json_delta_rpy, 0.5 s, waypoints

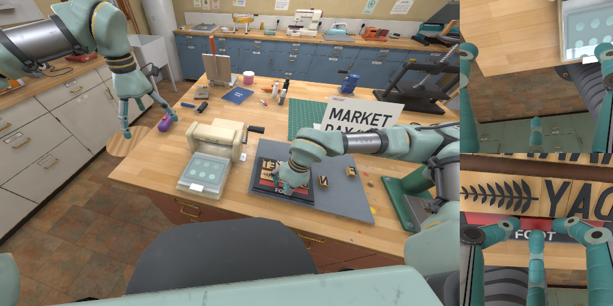R 362 -233 48, 4 -1 -100, -72 -69 -2, 30, tips 0 -31 147, 26 16 147, 7 -4 132. L 532 217 263, 0 0 -100, 0 -100 0, 142, tips 0 82 147, 71 -41 147, -71 -41 147. Base. Camera 104 -7 560, 66 -6 -75, -9 -100 0

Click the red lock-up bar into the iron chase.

{"right": {"position": {"x": 0.2, "y": 0.0, "z": 1.3}, "rotation": {"roll": 0.2, "pitch": -0.1, "yaw": -0.1}, "grip": 0.15, "thumb": {"thumb_x": 0.0, "thumb_y": 7.9, "thumb_z": -2.0}, "index": {"index_x": -3.2, "index_y": -4.5, "index_z": -1.7}, "middle": {"middle_x": -0.2, "middle_y": 0.3, "middle_z": 0.7}}, "left": {"position": {"x": -0.2, "y": 0.1, "z": 0.2}}, "base": {"forward": -0.1, "left": -0.1, "turn_left": 0.0}}
